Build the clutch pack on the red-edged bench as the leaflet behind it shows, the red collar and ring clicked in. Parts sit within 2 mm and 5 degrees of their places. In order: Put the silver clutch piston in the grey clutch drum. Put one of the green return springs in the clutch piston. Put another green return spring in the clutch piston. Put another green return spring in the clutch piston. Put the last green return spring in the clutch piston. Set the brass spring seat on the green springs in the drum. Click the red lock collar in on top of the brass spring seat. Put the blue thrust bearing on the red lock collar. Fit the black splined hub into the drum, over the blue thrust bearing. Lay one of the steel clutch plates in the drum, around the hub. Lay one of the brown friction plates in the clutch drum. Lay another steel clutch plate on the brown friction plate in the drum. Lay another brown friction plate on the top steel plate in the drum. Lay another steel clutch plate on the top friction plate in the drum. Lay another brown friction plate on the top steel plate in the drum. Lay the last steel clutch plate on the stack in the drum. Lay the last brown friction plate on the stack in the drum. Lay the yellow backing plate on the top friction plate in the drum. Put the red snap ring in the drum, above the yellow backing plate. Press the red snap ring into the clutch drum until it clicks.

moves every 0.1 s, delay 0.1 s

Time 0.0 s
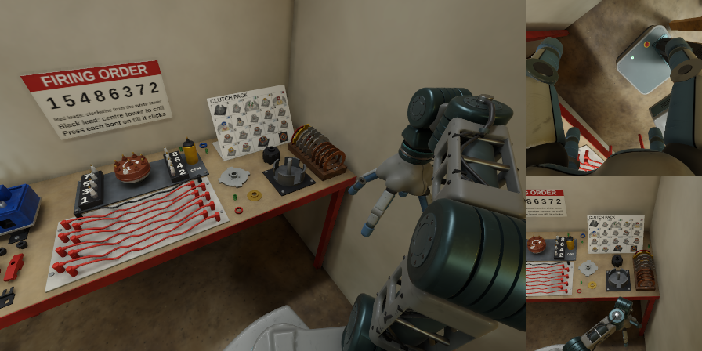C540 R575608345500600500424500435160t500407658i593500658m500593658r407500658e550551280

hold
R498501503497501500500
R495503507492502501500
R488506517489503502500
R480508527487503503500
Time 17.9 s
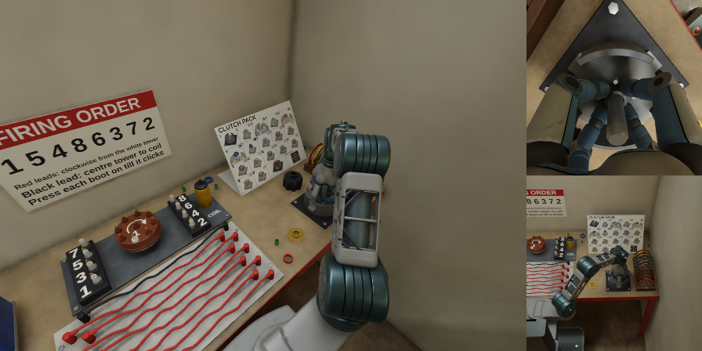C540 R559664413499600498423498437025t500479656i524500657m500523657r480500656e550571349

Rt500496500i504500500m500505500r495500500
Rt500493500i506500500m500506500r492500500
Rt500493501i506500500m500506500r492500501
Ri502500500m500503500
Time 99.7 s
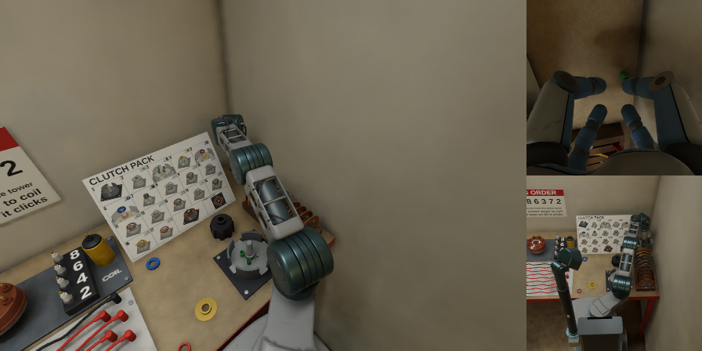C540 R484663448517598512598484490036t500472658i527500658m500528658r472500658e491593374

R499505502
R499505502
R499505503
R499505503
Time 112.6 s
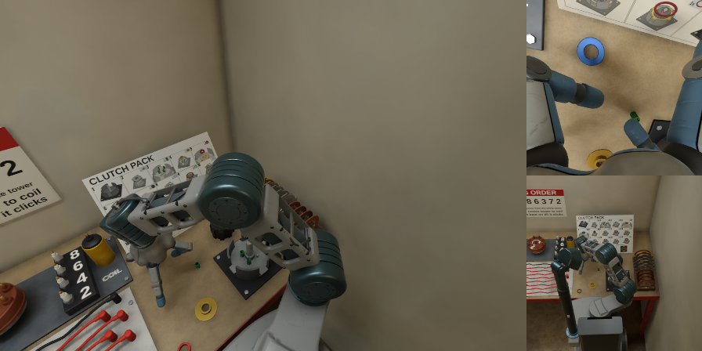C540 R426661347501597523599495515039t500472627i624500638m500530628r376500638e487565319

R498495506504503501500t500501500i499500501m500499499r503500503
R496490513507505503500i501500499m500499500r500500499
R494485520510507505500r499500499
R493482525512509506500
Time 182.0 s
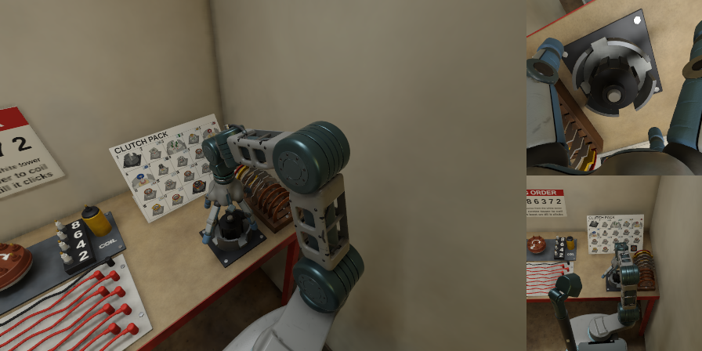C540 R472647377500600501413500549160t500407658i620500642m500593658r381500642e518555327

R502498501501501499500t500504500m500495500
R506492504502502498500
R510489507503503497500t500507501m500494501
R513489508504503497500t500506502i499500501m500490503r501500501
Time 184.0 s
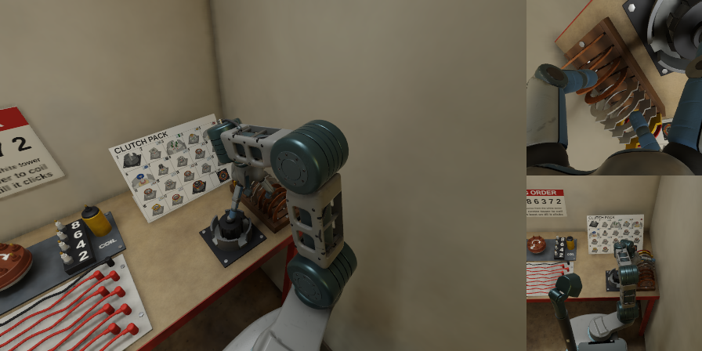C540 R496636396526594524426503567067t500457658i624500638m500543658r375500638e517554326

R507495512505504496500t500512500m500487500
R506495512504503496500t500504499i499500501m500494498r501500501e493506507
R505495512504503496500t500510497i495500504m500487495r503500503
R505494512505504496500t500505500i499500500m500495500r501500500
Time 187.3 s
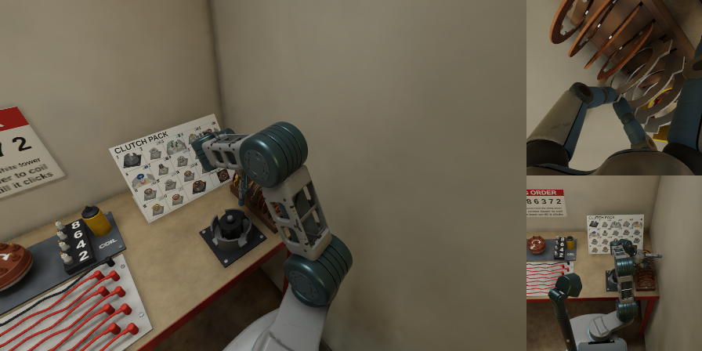C540 R502639413546581538438498579000t500491658i624500638m500511658r376500638e504560337

Rt500525481i495500505m500462469r507500506
Rt500533472i493500506m500454453
Rt500531473i493500506r507500506
Rt500531474i493500506m500454454r507500505
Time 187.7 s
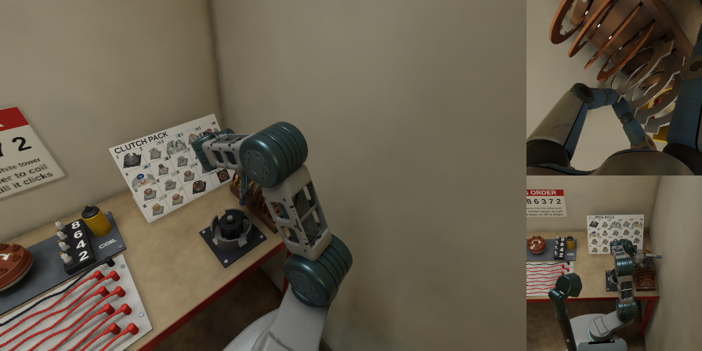C540 R502639413546581537438498579000t500494656i621500641m500509656r381500642e504560337

Ri493500505r507500505
Ri493500505m500455455r507500505
Ri494500504r507500505
Ri493500505r507500505
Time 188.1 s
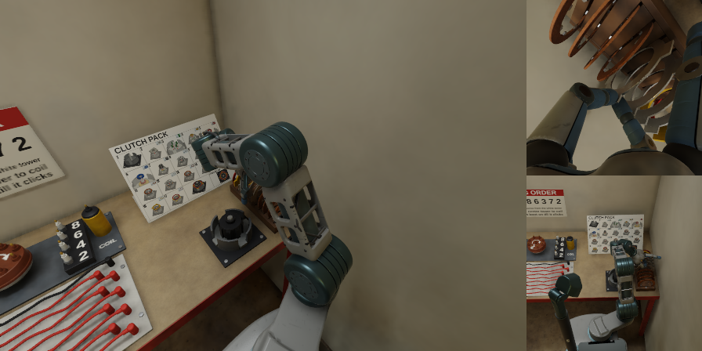C540 R502639413546581538438498579000t500494656i612500648m500508656r388500648e504560337

R500498500i493500504r507500504
R500487500
R500476500t500530475i499500500m500455454r502500501
R500470499501498500500i497500501r503500502
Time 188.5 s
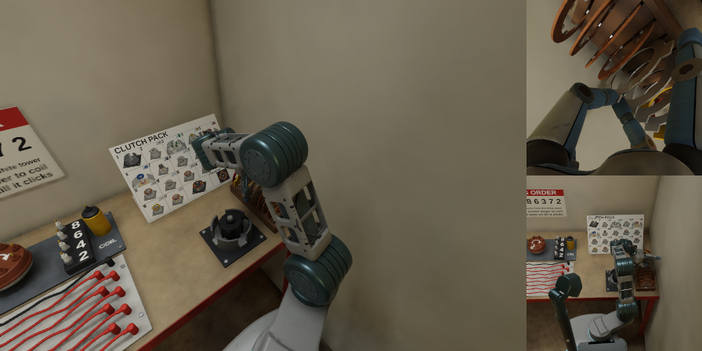C540 R502637413546581538438498579000t500494656i605500653m500508656r396500653e504560337

R499470498502495499500i496500502r504500502
R499473494505490499500i494500503r503500501
R497476490507485499500
R496479485508483498500i496500502r501500500
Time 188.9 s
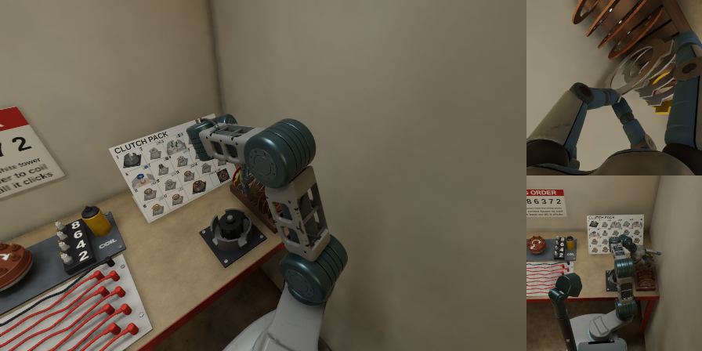C540 R502625412543579544432496573000t500494656i601500654m500508656r400500655e508556332

R494481482507482497500r503500501
R492483480506482495500
R491484478505482494500
R488488477504483493500
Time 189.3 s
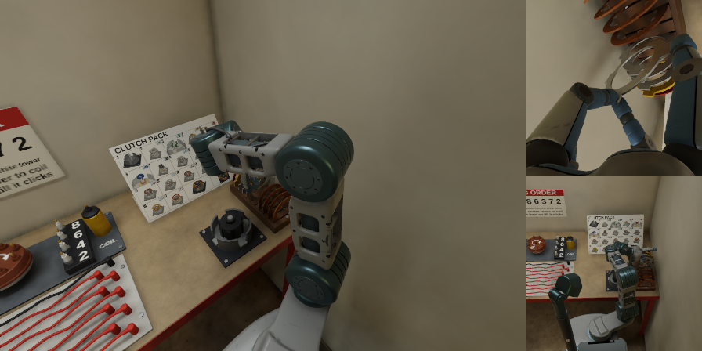C540 R499616405532572562415493552000t500494656i598500656m500508656r402500655e520552320

R485492478503483492500
R482501481501484490500
R480510484500485489500
R480516487499486488500
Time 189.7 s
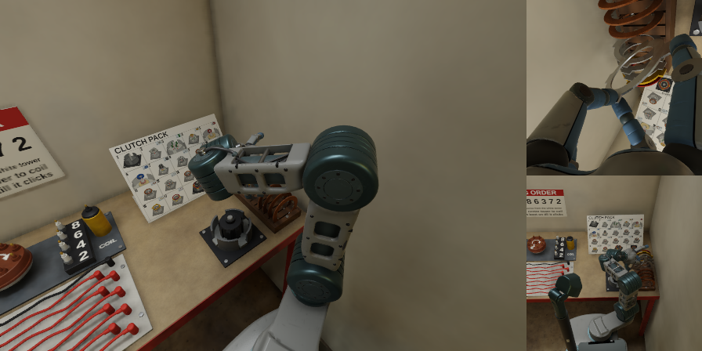C540 R492613397523565572404502529000t500494656i598500656m500508656r403500656e526551316

R481518487499486487500
R483518487499487485500
R483517486498488484500
R483517486498490484500
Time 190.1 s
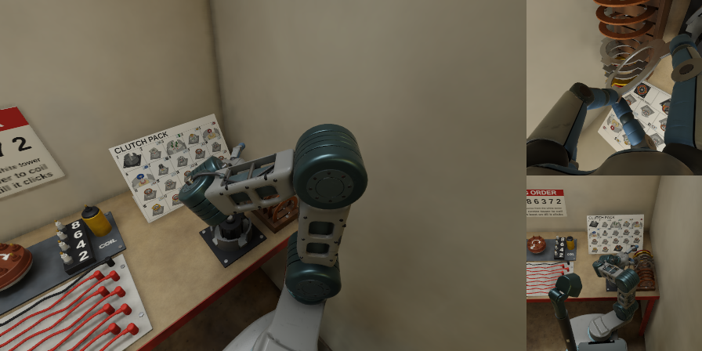C540 R484620391520562576403521509000t500494656i598500656m500508656r403500656e521552317

R485516486498491484500
R486514486498491483500
R486513486499492482500e468507495
R486513486500493482500
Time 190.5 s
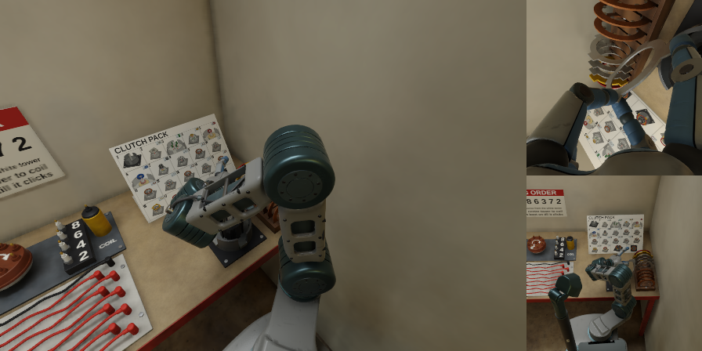C540 R477627385524559577411544494000t500494656i598500656m500508656r403500656e509552318

R487513486500494482500
R487512487501494481500
R488512487502494481500
R489511486503494482500t500530476m500454453
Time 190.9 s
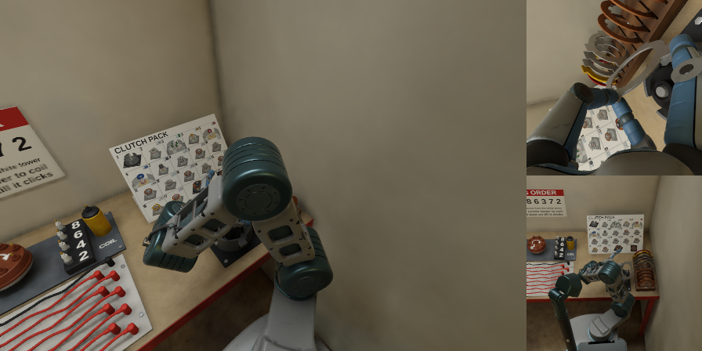C540 R472632380531552580427567486000t500494656i598500656m500508656r403500656e494556315

R489511487503494482500
R489511487504495482500e458514484
R490510487505495482500
R490510487506494482500
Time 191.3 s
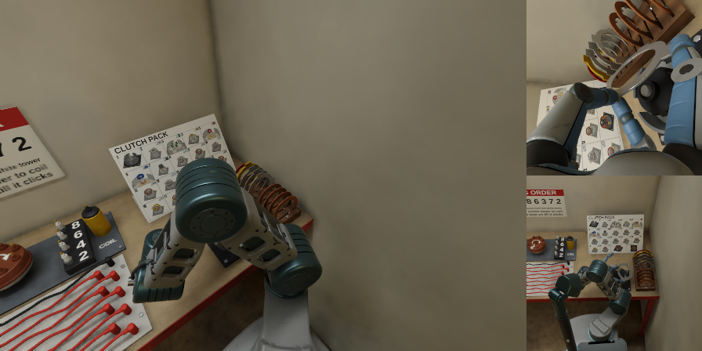C540 R467637374536539585449584484000t500494656i598500656m500508656r403500656e476562310

R492510488506494482500
R492509489507494483500
R491509489507493483500e468524472
R492508488508493484500
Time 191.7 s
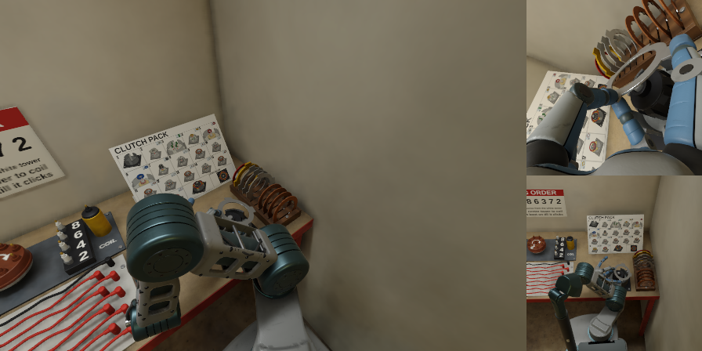C540 R463641369536521591474596488000t500494656i598500656m500508656r403500656e461572300

R493507489508493486500
R494506492506494489500
R497504495504496492500
R499502497502498496500
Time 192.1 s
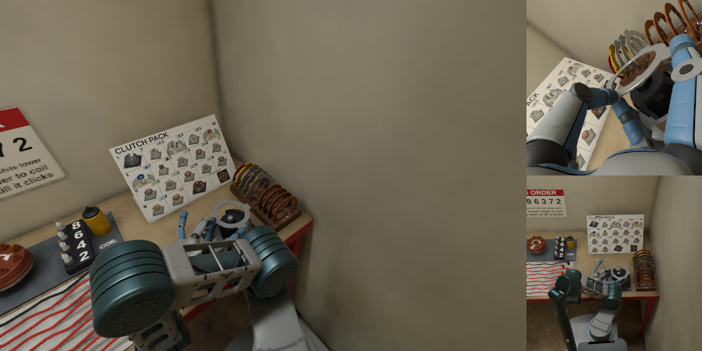C540 R460644365529504595495600497000t500494656i598500656m500508656r403500656e452583288

hold
R500500500
hold
R500502500
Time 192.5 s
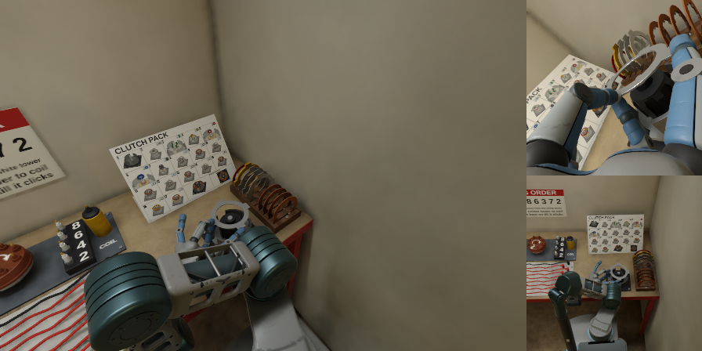C540 R459644365528502596498600499000t500494656i598500656m500508656r403500656e451585286

R500512499500499499500
R499523499499498500500
R499526500498498501500
R500524500498499501500
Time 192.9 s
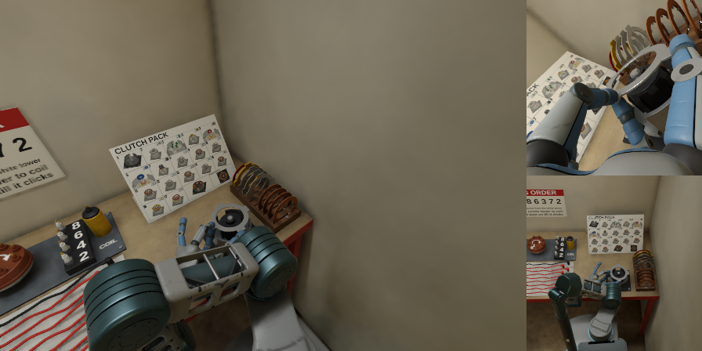C540 R459649364526502596498600498000t500494656i598500656m500508656r403500656e450590285

R501523500498500502500e492514497
R501522500498500502500
R500515500497500503500
R500508500496500504500
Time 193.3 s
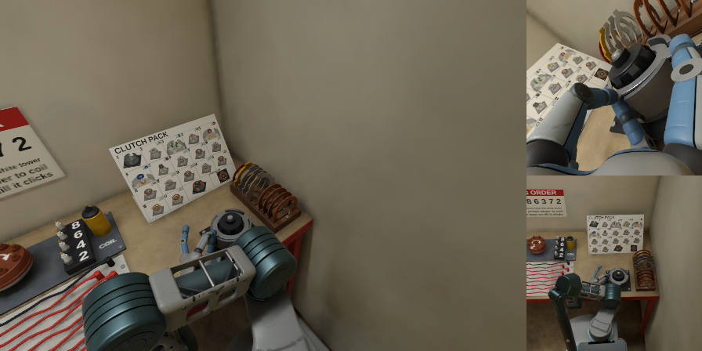C540 R459659364525505597496600496000t500494656i598500656m500508656r403500656e447596283

R501504500496500505500
R500503500497500505500
R501502500497500504500t500529477m500454452
R500502500497500504500t500523483m500462466
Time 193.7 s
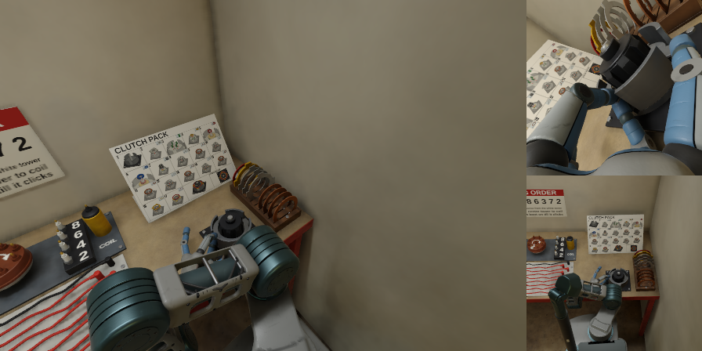C540 R459662364525512596489599491000t500494656i598500656m500508656r403500656e449594285

R500499501496500504500t500508495m500485491
R500498501494500502500t500499500m500501500
R500497500494500501500t500497500m500503500
R499497500495500501500t500496500m500505500
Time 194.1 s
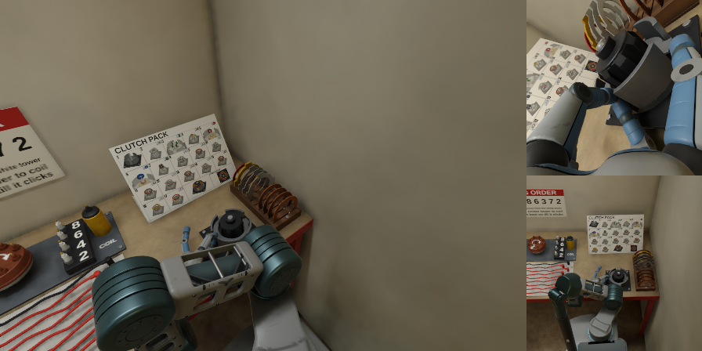C540 R459662365524519595484597485000t500492656i598500656m500509657r403500656e452588287

Rm500503499
hold
Rt500499500
hold
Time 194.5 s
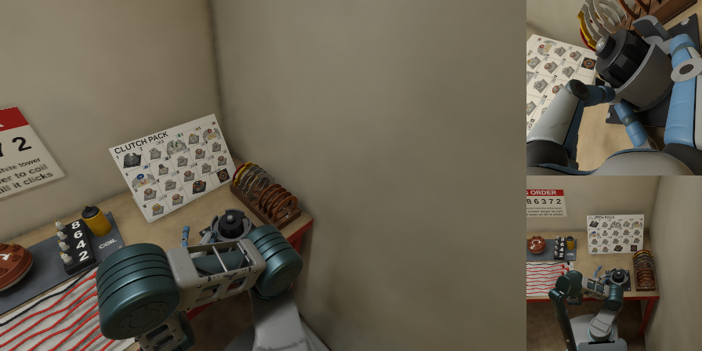C540 R459662365524524594483597480007t500489656i598500656m500515657r403500656e453585289

hold
R498501499495500501500m500499499
R496502498490500503500
R495501497486500504500
R492500496485500503500m500498499
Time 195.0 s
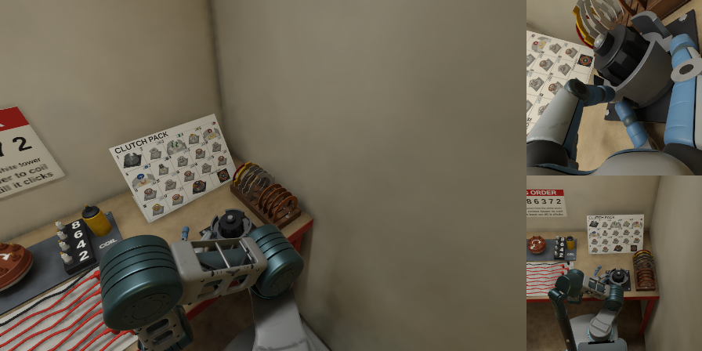C540 R458662364524530592481595474008t500488656i598500656m500515656r403500656e456581292

R491498494484500503500
R490494494485501504500t500498500i510500495m500499500r490500495
R490483494491504506500t500497501i515500491m500501501r485500492
R492474495498507507500t500496501i519500488r481500489
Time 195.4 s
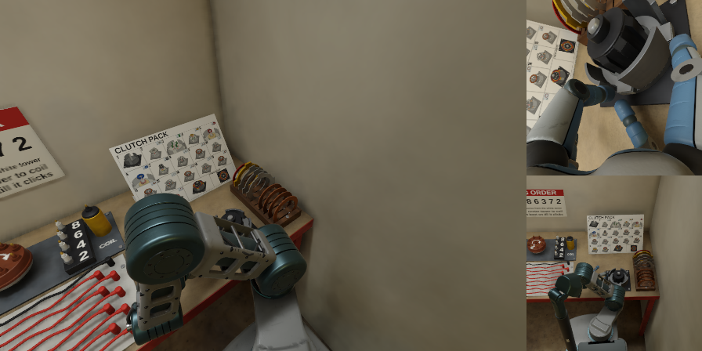C540 R454662362522551583476585454007t500488656i599500655m500514656r401500655e465568301

R501473499502511508500i517500488m500502501r483500489
R512477505503515510500i512500490r487500490
R519481509504516511500i508500493
R521484511504516512500m500501501r495500496
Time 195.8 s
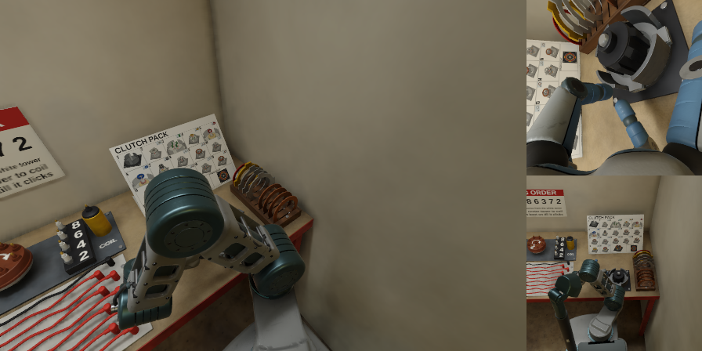C540 R455652361527555579459581458012t500484657i619500642m500515657r381500643e472562306

R522486511504516511500
R524487512503516511500
R524488512503516511500i501500499r499500499
R524488512503516511500
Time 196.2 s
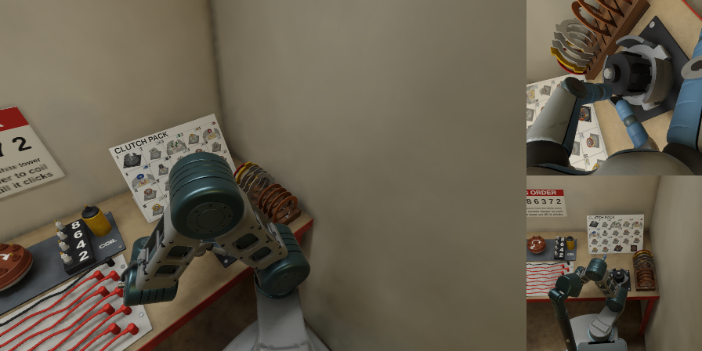C540 R465645366536556574438574474013t500484657i623500639m500516658r377500639e479558311

R524489512503516511500
R524489512503516511500
R524489512504516511500
R524490512504516511500
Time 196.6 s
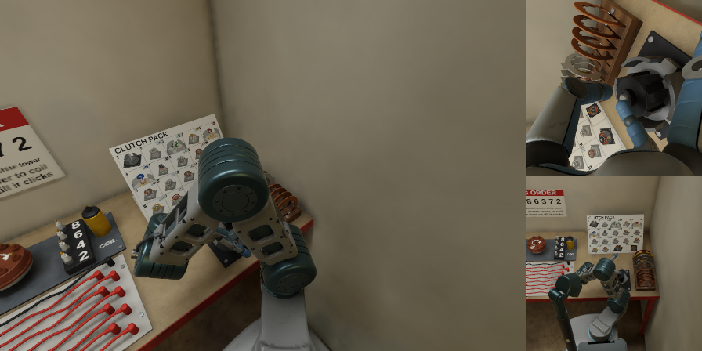C540 R475640370543560567422563494013t500484657i624500639m500516658r376500639e488556316

R524490513503516511500
R525490513503516511500
R525491513503516511500
R525491512503515511500
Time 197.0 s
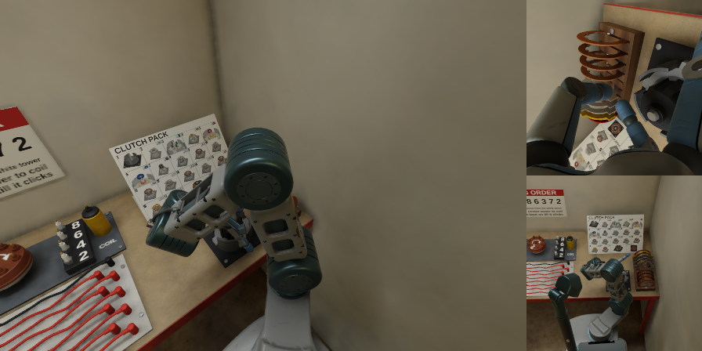C540 R486636375548564560414549517013t500484657i624500639m500516658r376500639e498554319

R525491512503515511500
R525491513503516511500
R525492513503516511500
R525493513504516511500
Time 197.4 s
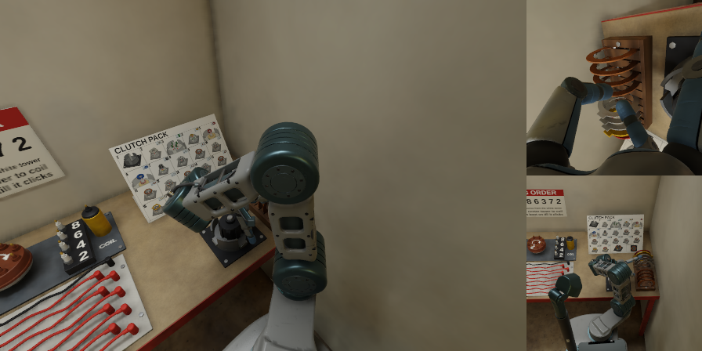C540 R497633380550570551414533539013t500484657i624500639m500516658r376500639e508552321

R526493513504516511500
R525494513503515511500
R525497513503515511500
R525500512503516511500
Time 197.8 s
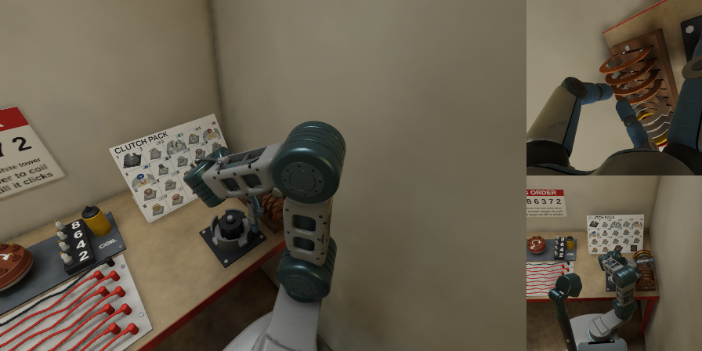C540 R507630385549576543422517560013t500484657i624500639m500516658r376500639e517552320

R522506510503515511500
R517512508503513510500
R510517505502509507500
R504519502501504503500
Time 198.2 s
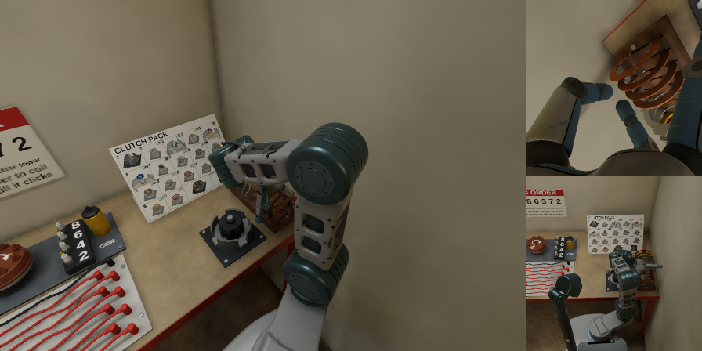C540 R517633389545582536435503576013t500484657i624500638m500516658r376500638e523552319

R500513500
hold
hold
hold
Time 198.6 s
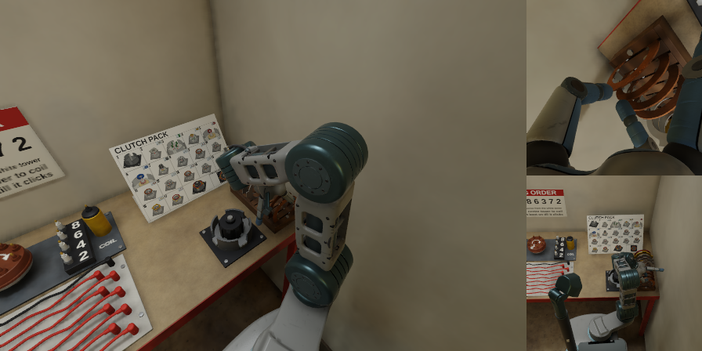C540 R518638390544582535438500578013t500484657i624500638m500516658r376500638e522552320

R500507501
R501515501500500501500
R501516501e499504504
R501513499
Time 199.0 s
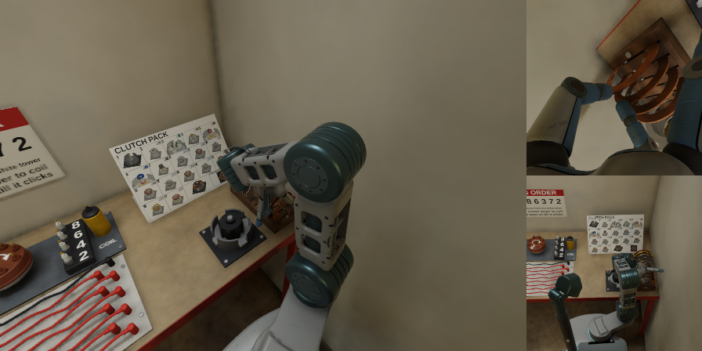C540 R518641390544583535438500578013t500484657i624500638m500516658r376500638e522552321

R500508499
hold
hold
Rt500504501m500495500
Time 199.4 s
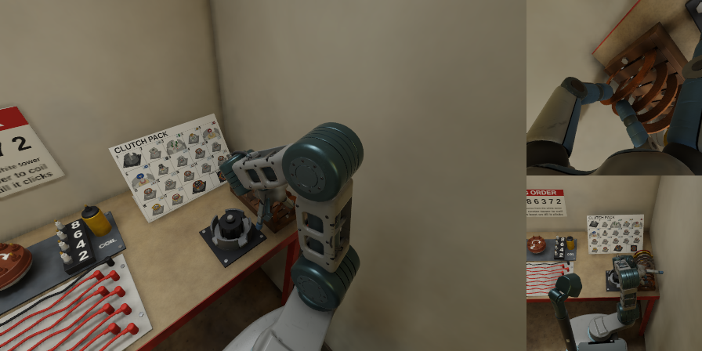C540 R518645390544583535438500578013t500484657i624500638m500516658r376500638e522553322

hold
Rt500505500m500494500
Rt500506500m500494500
Rt500506500m500494500
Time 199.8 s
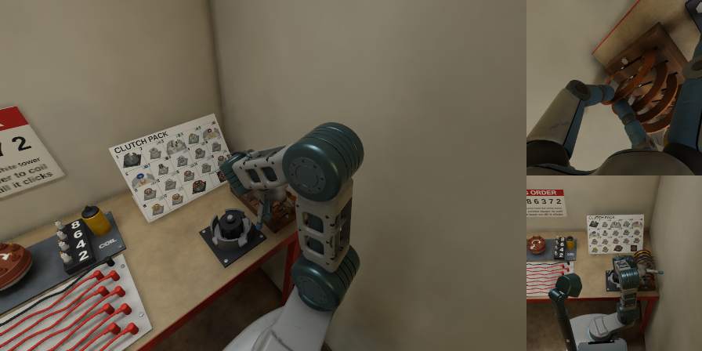C540 R518645390544583535438500578005t500488658i624500638m500512658r376500638e522553322

Rt500504500m500497500
Rt500513491i499500501m500479486r501500501
Rt500525480i496500504m500462467r504500504
Rt500533471i493500506m500452450r507500506
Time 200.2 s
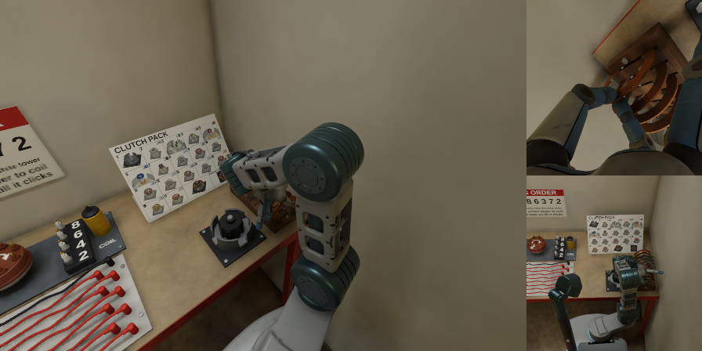C540 R518644390544583535438500578000t500492658i624500639m500509659r376500639e522553322

Rt500532473i493500506m500454452r507500506
Ri493500506m500454453r507500506
Ri493500505r507500505
Ri493500505r507500505
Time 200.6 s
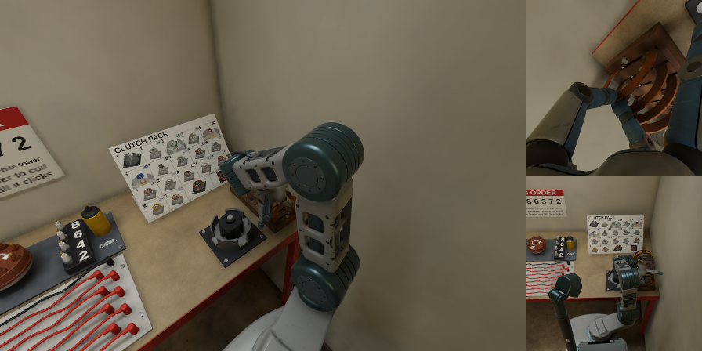C540 R518645390544583535438500578000t500493656i617500645m500507657r383500645e522553322

R500498500
R500487500i493500504r507500504
R500476499
R497474493500499498500i494500503r506500503
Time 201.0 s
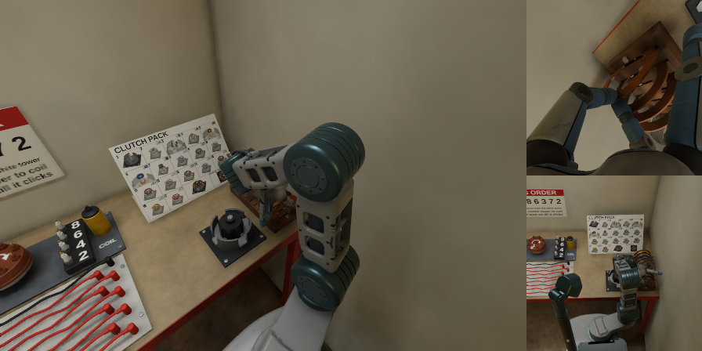C540 R518643390544583535438500578000t500493656i610500650m500507657r390500650e522553321

R492479486499498494500i494500503r506500503
R483491477498495489500i493500503r507500503
R477502471497493485500i493500503r507500503
R475508470497491482500
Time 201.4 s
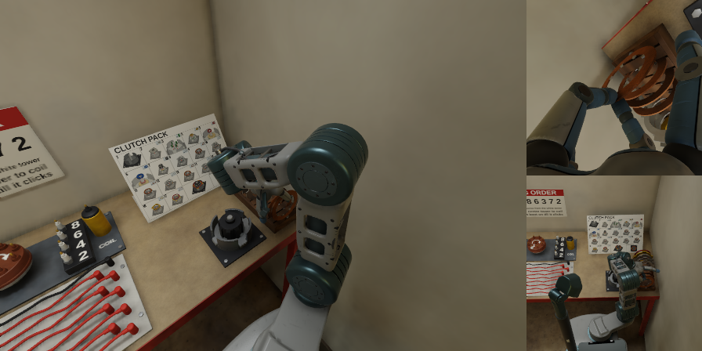C540 R514634385548580536435505576000t500493656i602500654m500507657r398500653e521552319

R475509474497490482500
R476509478497490483500
R477509481497490483500
R477509484497490483500
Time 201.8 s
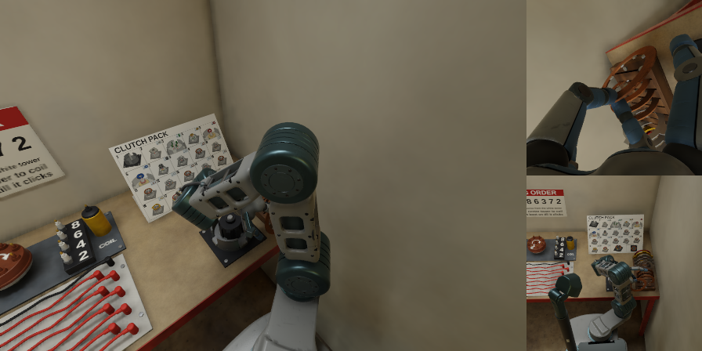C540 R504637374561568541428525565000t500493656i597500655m500507657r403500655e505553321

R477509486497490484500
R478508488497490484500e457514491
R480507489496489484500e461515489
R480507491496489485500e461516489
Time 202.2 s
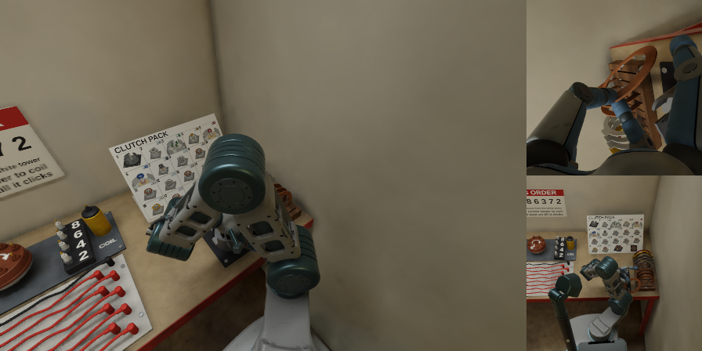C540 R495640368569554548428545553000t500493656i597500655m500507657r403500655e486558319

R479507493496489485500
R479506494497489485500
R480505495497489484500
R481505496496489484500e463513486
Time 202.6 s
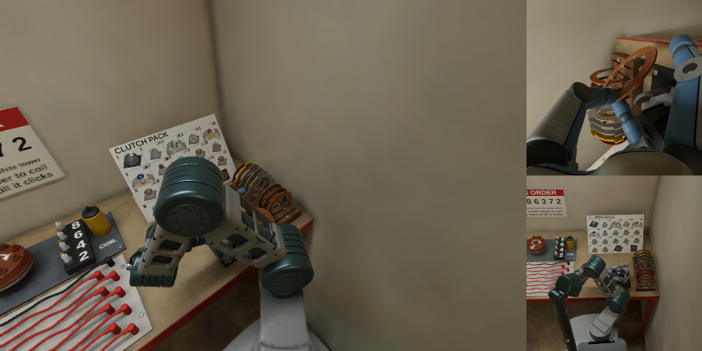C540 R486643365571541557433564538000t500493656i597500655m500507657r403500655e469565314

R482504497496489485500
R482503497497489485500t500531475m500454452
R483503498497489485500
R483503500496489484500
